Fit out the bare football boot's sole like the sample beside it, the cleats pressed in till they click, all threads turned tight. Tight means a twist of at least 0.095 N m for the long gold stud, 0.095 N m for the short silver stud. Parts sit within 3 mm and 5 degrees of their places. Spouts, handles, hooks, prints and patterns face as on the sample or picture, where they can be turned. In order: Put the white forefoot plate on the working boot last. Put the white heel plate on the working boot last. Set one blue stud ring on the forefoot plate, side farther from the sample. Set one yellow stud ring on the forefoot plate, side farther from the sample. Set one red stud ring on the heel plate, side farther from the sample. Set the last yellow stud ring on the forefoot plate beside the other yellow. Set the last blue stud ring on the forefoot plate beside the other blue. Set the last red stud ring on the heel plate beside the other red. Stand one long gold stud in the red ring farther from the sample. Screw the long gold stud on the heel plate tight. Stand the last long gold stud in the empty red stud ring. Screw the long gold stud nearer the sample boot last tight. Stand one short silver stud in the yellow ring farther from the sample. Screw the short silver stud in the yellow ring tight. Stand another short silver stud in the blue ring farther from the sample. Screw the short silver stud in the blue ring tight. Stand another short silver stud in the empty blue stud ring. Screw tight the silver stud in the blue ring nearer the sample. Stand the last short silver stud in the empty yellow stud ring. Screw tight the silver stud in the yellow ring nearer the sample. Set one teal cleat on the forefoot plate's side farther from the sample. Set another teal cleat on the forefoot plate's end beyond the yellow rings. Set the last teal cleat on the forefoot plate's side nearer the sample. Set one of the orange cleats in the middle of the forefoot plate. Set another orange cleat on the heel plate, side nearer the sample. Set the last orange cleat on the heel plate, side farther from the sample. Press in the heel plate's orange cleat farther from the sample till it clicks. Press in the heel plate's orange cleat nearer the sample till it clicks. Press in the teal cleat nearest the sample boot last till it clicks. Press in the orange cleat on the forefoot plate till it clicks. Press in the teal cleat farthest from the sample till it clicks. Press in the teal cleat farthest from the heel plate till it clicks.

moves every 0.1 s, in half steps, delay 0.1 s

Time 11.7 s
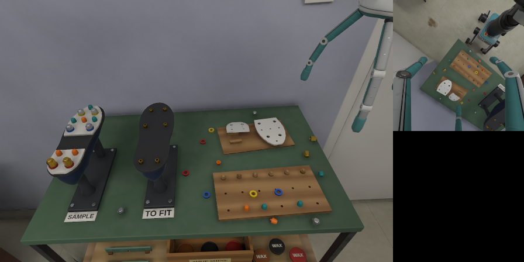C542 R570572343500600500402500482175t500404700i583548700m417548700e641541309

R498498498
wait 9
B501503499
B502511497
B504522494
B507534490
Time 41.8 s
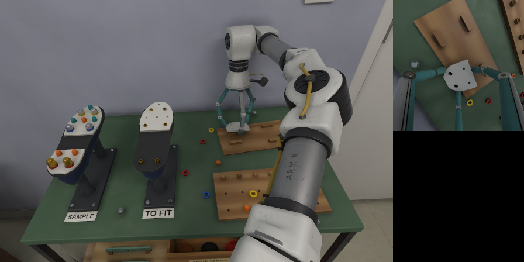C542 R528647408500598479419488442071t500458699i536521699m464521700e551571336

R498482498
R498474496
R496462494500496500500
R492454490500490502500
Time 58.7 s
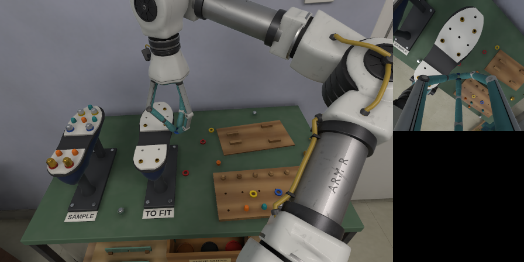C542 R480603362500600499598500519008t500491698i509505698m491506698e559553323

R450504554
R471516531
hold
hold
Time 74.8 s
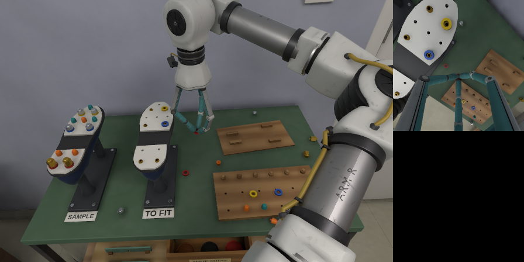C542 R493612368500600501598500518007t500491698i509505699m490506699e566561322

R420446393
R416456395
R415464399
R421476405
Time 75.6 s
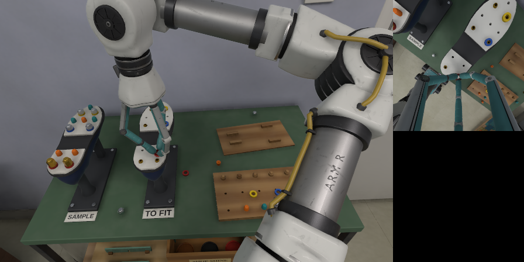C542 R471603340500600501598499518007t500491698i509505699m490506699e556550323

hold
hold
hold
hold
hold
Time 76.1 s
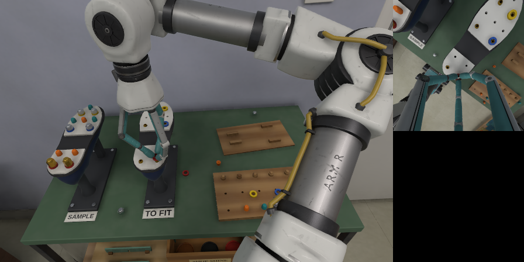C542 R470604340500600500598500518007t500491698i509505699m490506699e556550323

hold
R496500498
R496502498
R496506498
R496508498
R498510498
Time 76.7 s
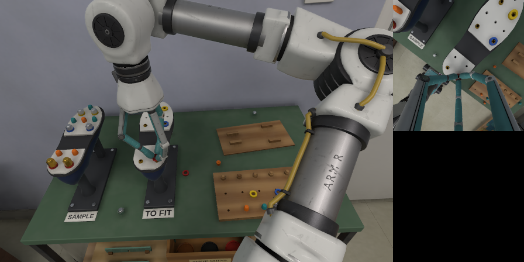C542 R470605340500600500598500518007t500491698i509505699m490506699e555550323

R498508498
R498506498
hold
hold
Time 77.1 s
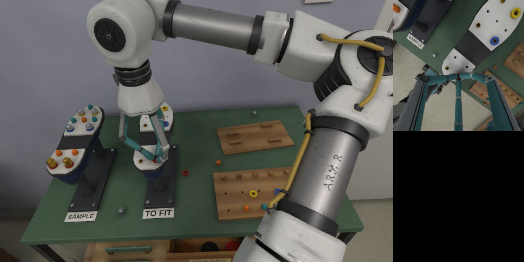C542 R470607340500600500598500518007t500491698i509505699m490506699e556551324

hold
R498498498
hold
Rt500508497i487493495m512493495
Rt500501499i496498498m504497498
Rt500492501i505503500m496502500
Rt500489502i509505501m493504501
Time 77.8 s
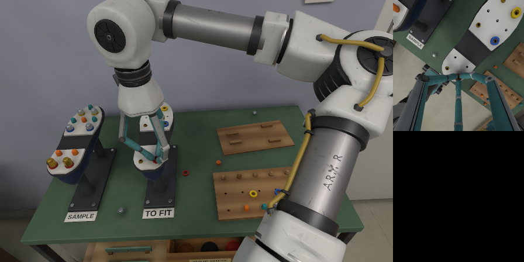C542 R470607340500600500598500518008t500491698i508505699m490506698e556551324

Ri510506502m492505502
Ri505503501
Rt500499500i501501500m499501500
hold
R504490498
R516476497
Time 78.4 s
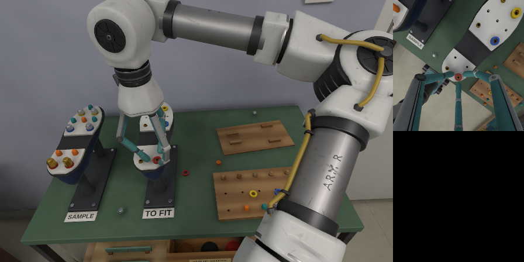C542 R470607340500600500598500518027t500480700i517510700m483510700e556551324

R540478497
R574500497
R602532496e592548449
R620558496e606568440
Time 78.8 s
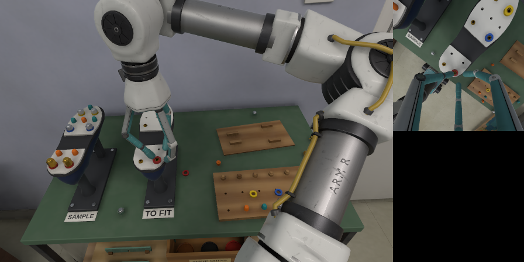C542 R475604340500600501598500518027t500480700i517510700m483510699e560552321

R624570494e609572428
R624574494e605580424
R622576496e597578417
R622576496e587576411
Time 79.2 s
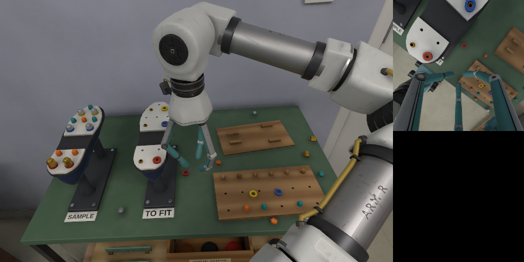C542 R495615339499600501598500518027t500480700i517510700m483510699e577562311

R622578496
R622578494
R614582494498500498500
R600588495
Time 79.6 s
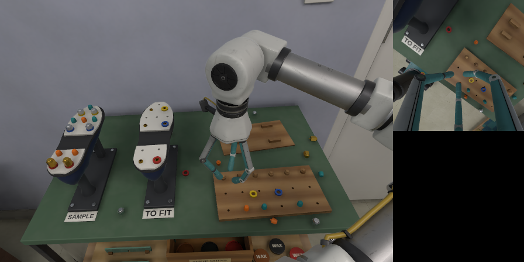C542 R515627339499600500598501518027t500480700i517510700m483510699e590574296

R574584497
R544574498
R520554497
R506530498
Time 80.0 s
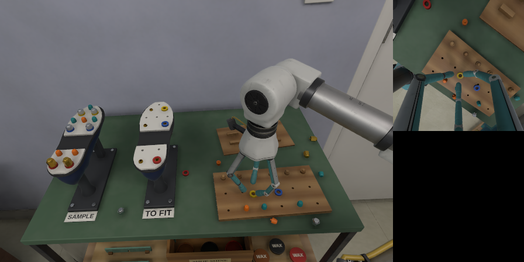C542 R529641338500600499598500518027t500480700i517510700m483510699e597584284

hold
hold
hold
hold
hold
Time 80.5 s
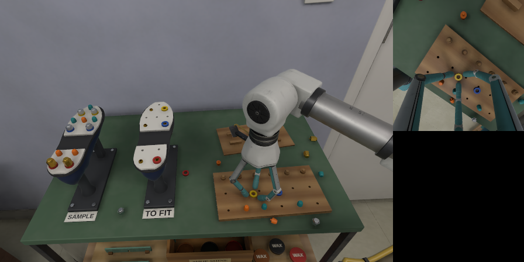C542 R530645338500600499598500518027t500480700i517510700m483510699e597585283

R496496500
R496496502502502500500
hold
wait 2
Rt500504500i497498500m502498500
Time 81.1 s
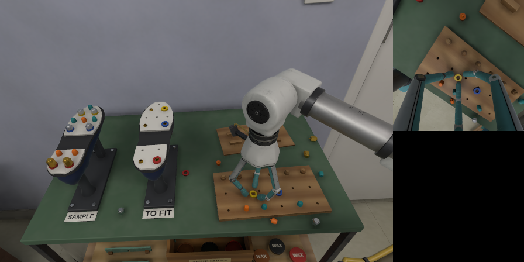C542 R530645339500600500598500517027t500480700i517510700m483510699e597585283

Rt500506500i495497500m504497500
Rt500506500
Rt500506500i495497500m504498500
Rt500506500i495497500m504498500
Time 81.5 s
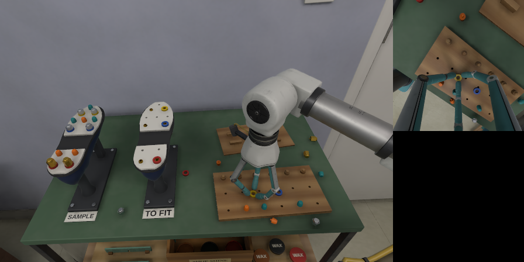C542 R530645339500600500598500517016t500486700i512507700m487507699e597585283

Rt500501500i495497500m501500500
R498500498t500503499i497498499m503498499
Rt500508497i492495496m509494496
R498500498m510494496
Rt500508497i491495496m510494496
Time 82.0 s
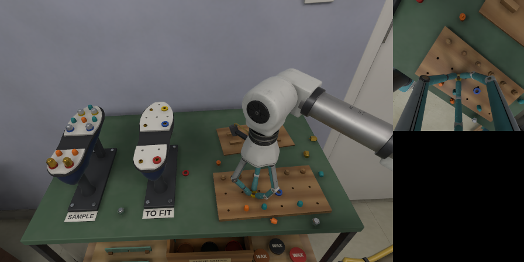C542 R530645339500600500598500517009t500490699i509505699m489507699e597585283

Rt500508497i490494496m510494496
Rt500509497i488494496m512493496
Rt500510496i487493494m513492495
Rt500511496i486492494m515492494
Ri485492494m515491494
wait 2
R492476502
R484454509
R461428527
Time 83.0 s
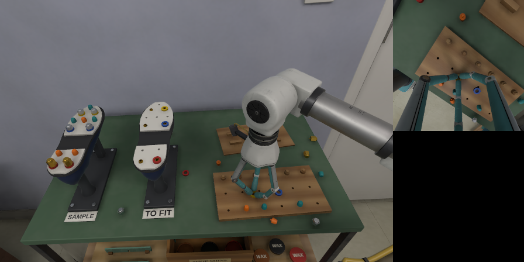C542 R530645339500600500598500517007t500492699i508505699m489506699e597585283

R439416540
R418410555
R406410563500498500500e436438602
R400410567
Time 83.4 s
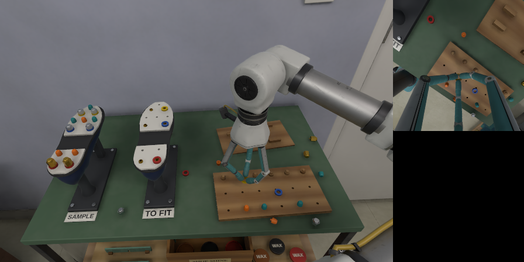C542 R522633344500600500598500517007t500492699i508505699m489506699e592579294

R400412567
R398416568
R395420570
R391426572
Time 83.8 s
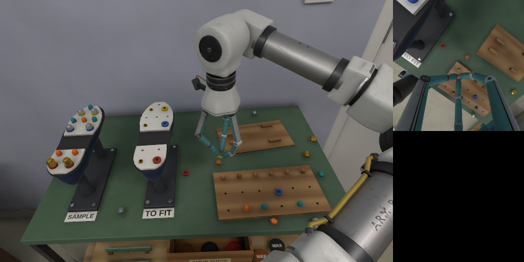C542 R507619356500600500598500518007t500492699i508505699m489506699e579569310

R389432574e395448576
R387442576
R385450578
R383458580
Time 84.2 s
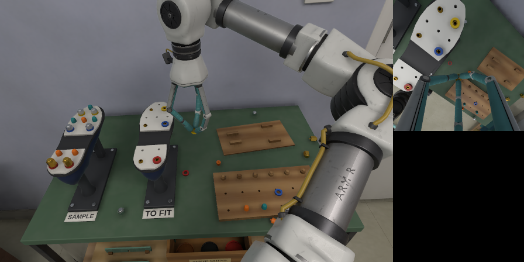C542 R490608368500600500598500518007t500492699i508505699m489506699e562560324

R381464580
R383472578
R391482572
R416500557
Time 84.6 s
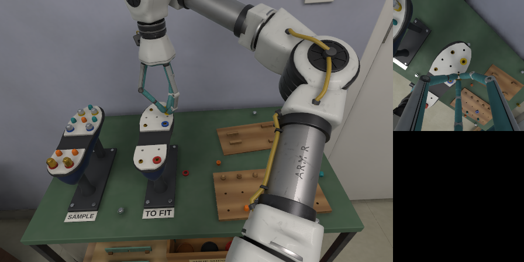C542 R471602381500600499598500518007t500492699i508505699m489506699e542555334

R443516538
R469520519
R486512508
hold
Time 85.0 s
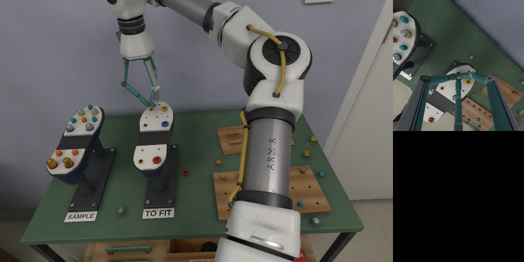C542 R460604389500600500598500518007t500492699i508505699m489506699e529555339

hold
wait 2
R498500498
R498502498
R498504498
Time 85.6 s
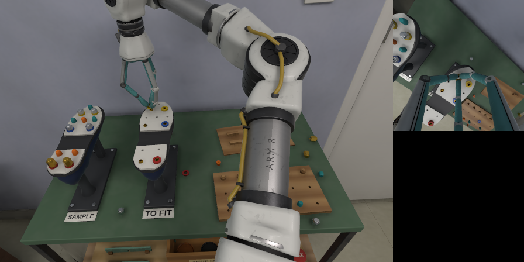C542 R459604390500600500598500518007t500492699i508505699m489506699e529556339

R498506498
R498508496
R498510496
R498508496
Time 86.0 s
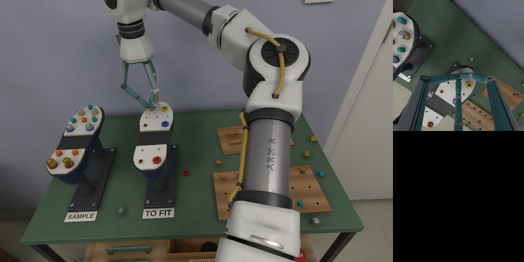C542 R459606390500600500598500518007t500492699i508505699m489506699e529556339

R498504498
hold
hold
hold
Rt500506497i491495496m510494496
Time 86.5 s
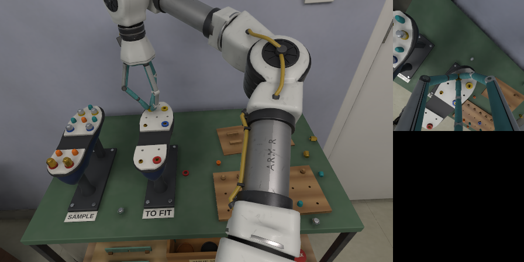C542 R459607390500600500598500518007t500492699i508505699m489506699e530557339

Rt500496500i501501499m501500499
Rt500489501i508505501m494504501
Rt500488501i510506501m493505501
Rt500493501m493504501
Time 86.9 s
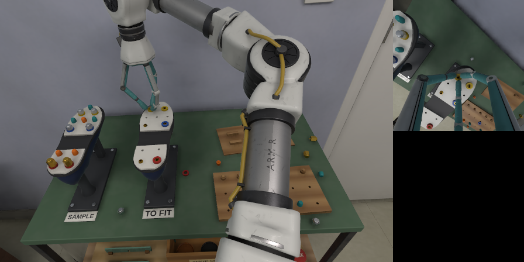C542 R459607390500600500598500518018t500484699i513507699m487508699e530557339

Ri502501500m498501500
hold
R500496496
R508480492
R523464483e516484489
R555464466e553488478
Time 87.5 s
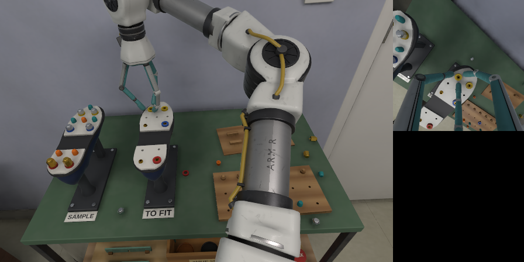C542 R460606389500600500598500518027t500480700i517510700m483510699e530557339

R586476447e591494463
R612500434
R625514428
R629522422
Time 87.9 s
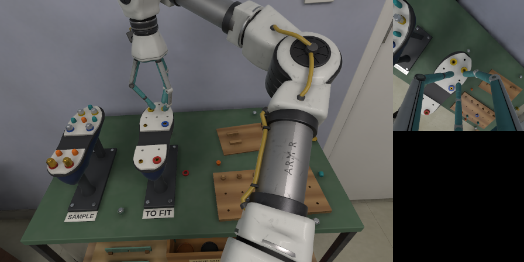C542 R471602383500600501598500518027t500480700i517510700m483510699e542555334

R629524420498500500500
R627530422
R625536424e615544422
R623544426e609548416
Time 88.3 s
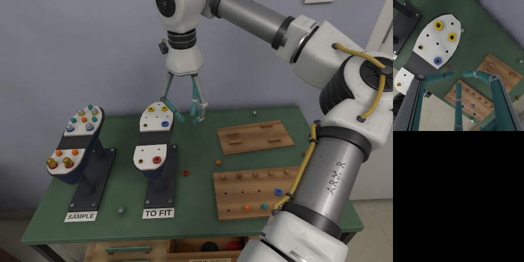C542 R492607371499600501598500518027t500480700i517510700m483510699e563560323

R621550426e605554408
R619558428e599558401
R617564430
R615568430
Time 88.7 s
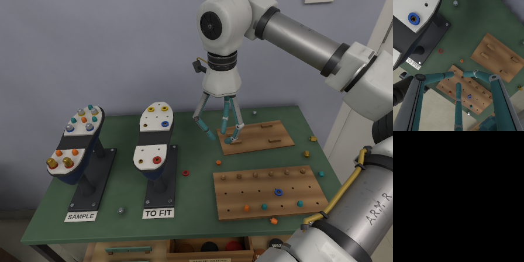C542 R512615360499600501598500518027t500480700i517510700m483510699e581568309

R615570430
R612572432
R610574434
R600580439
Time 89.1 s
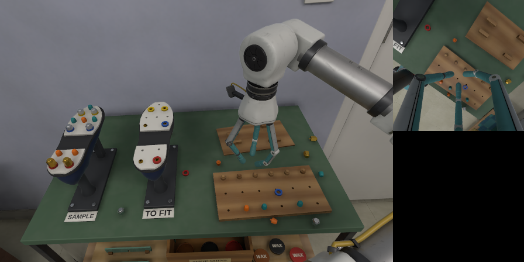C542 R530626349499600500598501518027t500480700i517510700m483510699e594579291

R586584447
R557580462
R531566477
R510544490
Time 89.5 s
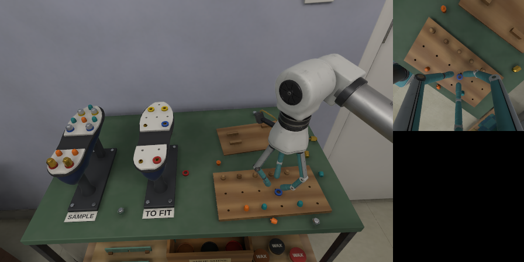C542 R545639340499600500598501518027t500480700i517510700m483510699e600588273

hold
hold
hold
hold
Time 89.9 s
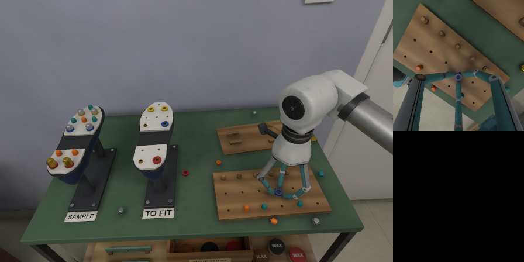C542 R547645339500600500598500518027t500480700i517510700m483510699e601590270

R498496500
hold
R496496502
hold
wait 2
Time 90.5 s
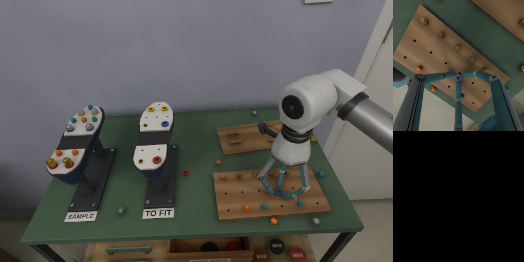C542 R547645339500600500598500518027t500480700i517510700m483510699e601589271

hold
Rt500506500i496497500m504497500
hold
Rt500506500i496498500m504498500
Rt500506500i495498500m504498500
Rt500506500i495498500m504498500
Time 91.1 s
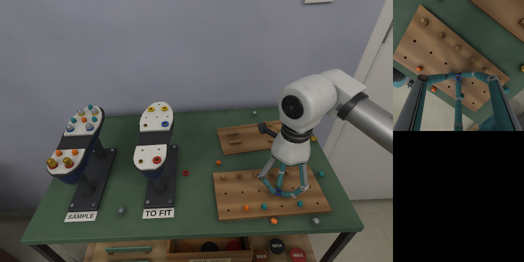C542 R547645339500600500598500518017t500486700i513507700m487508699e601589271

R498498498t500500499i496497500m500499500
Rt500504498i497498498m504497498
R498500498t500508497i491495496m510494496
hold
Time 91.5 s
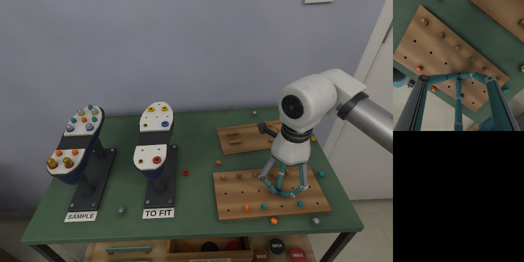C542 R547645340500600500598500518012t500489699i510505700m488507700e601589271

Rt500506498i492496497m509495497
Rt500507497i490495496m510494496
Rt500509497i489494496m512493496
Rt500510497i488493495m513492495
Rt500511496i486492494m515492494
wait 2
R492478500
R482458503
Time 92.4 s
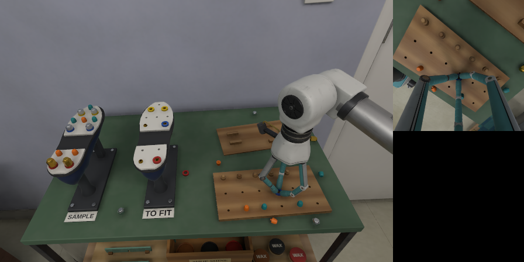C542 R547645339500600500598500518007t500492698i509505698m490506699e601589271

R458432513
R433420522
R409416531
R395416536
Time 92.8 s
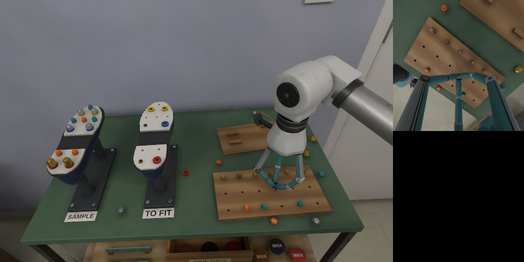C542 R542637341500600500598500518007t500492698i509505699m490506699e599587277

R387418538e450444608
R385420538e444440602
R385422538
R383424538
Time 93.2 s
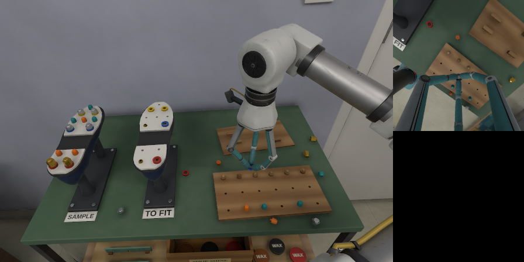C542 R525624347500600500598500518007t500492698i509505699m490506699e591578295

R381428538
R379432540
R375440540e409436579
R372448542e406432569
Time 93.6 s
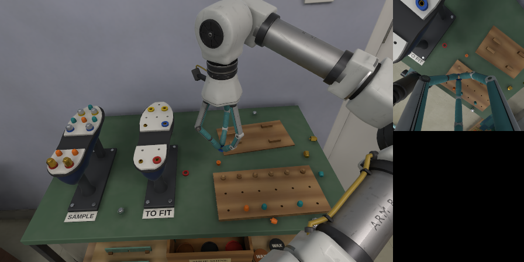C542 R507613354500600500598500518007t500492698i509505699m490506699e579568311

R370456544e400434563
R368462543e396450564
R368466545e392460562
R368470543
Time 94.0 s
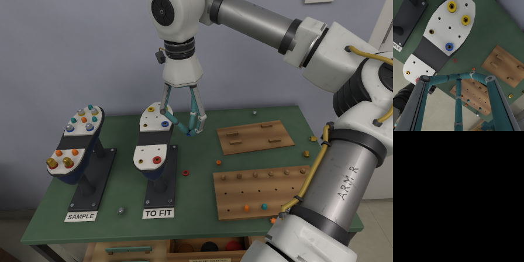C542 R486605361500600499598500518007t500492698i509505699m490506699e562557323

R370476542
R381486538
R407504531
R437518520
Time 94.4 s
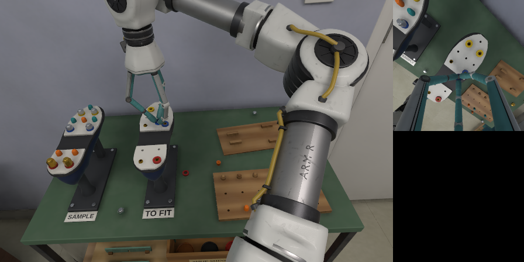C542 R466601369500600499598500518007t500492698i509505699m490506699e543552332

R466520509
hold
hold
hold
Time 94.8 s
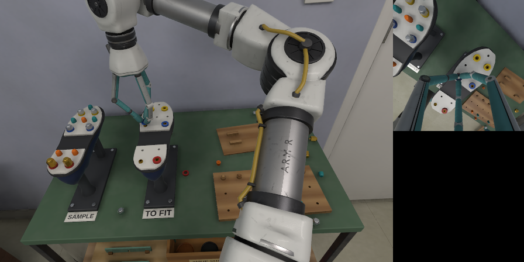C542 R458604372500600500598500518007t500492698i509505699m490506699e537553335

hold
R498500498
R498500500
R496504500
R498506500
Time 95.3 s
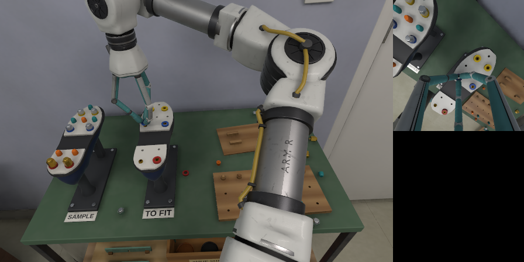C542 R458605372500600500598500518007t500492698i509505699m490506699e537553335

R498508498
R498508498
R498508498
hold
